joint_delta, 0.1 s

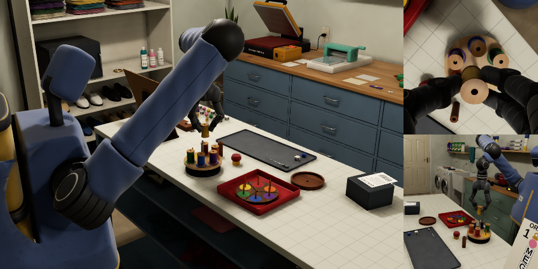R joints 133 1 -106 96 -69 42 42, 629 206 198, -2 0 -100, -81 58 2, 19, tips 0 -21 176, 15 20 177, -15 21 178. Torso joints 461. Camera -105 -1404 899, 38 84 -38, 91 -41 -2

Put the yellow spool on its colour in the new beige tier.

R495457519471502501540485t500512496i500492498m500490497
